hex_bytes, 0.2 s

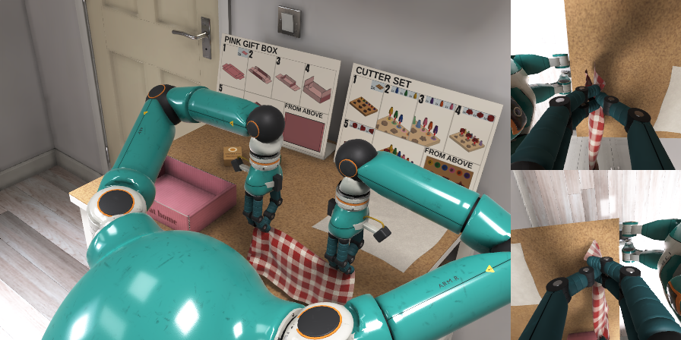R 172 738 841, -1 100 -1, -68 -1 -73, 0, tips 0 2 142, 12 -4 144, -12 -3 145. L 18 739 977, -1 100 0, 68 1 73, 0, tips 0 8 146, 12 -2 147, -12 0 146. Base. Camera 897, 0 53 85, 100 0 0

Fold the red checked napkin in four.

7F88318C3800800800FFE8008008008008008008008008008047CF8BC800800800FFF800800800800800800800800800800800800
